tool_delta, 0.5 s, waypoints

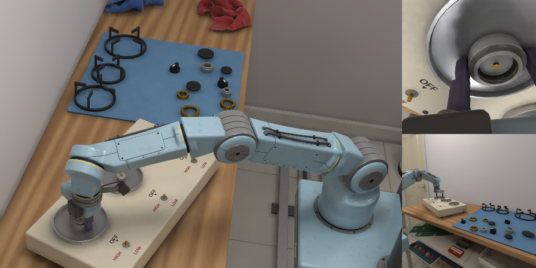R -162 1158 1029, -2 100 0, -69 -1 73, 53. Base. Camera 1252, 6 64 77, 100 -9 0

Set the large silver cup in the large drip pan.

R500500501500500500511 B500500500
